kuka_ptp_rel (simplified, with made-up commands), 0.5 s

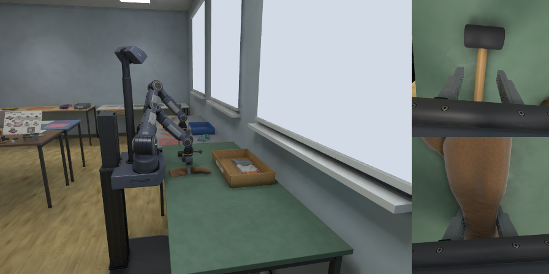R joints -82 84 -56 110 -107 -49 -14, 337 44 16, 0 0 -100, 1 -100 0, 42. L joints 38 16 11 119 -33 41 -87, 338 381 122, 0 0 -100, 99 11 0, 51. Torso joints 595. Base. Camera 144 -1588 688, 19 95 -25, 98 -19 0

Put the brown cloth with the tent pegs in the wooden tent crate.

R: PTP_REL {A1 -0.50, A2 -0.61, A3 -0.86, A4 -0.06, A5 -1.06, A6 -0.64, A7 0.79}
R: GRIP(36.7)
